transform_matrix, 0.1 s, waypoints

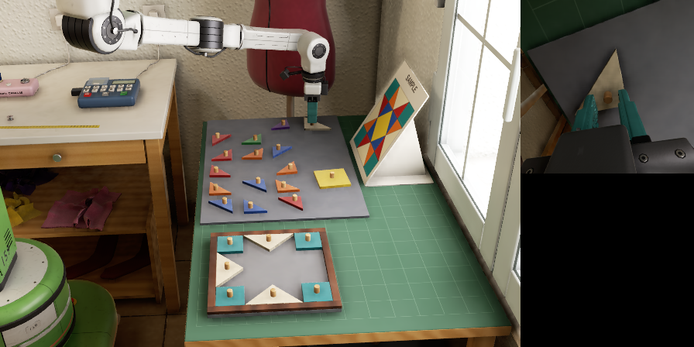R 879 348 780, 0 0 -100, -15 -99 0, 30. Base. Camera 653 -1467 1652, 3 86 -51, 100 -5 -3
matrix: 0.989 -0.146 -0.003 0.879 -0.146 -0.989 0.004 0.348 -0.003 -0.004 -1.000 0.780; gripper: 0.030
base: 0.000 0.000 0.000

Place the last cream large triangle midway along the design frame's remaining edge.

matrix: 0.989 -0.149 -0.004 0.879 -0.149 -0.989 0.004 0.348 -0.005 -0.003 -1.000 0.768; gripper: 0.000
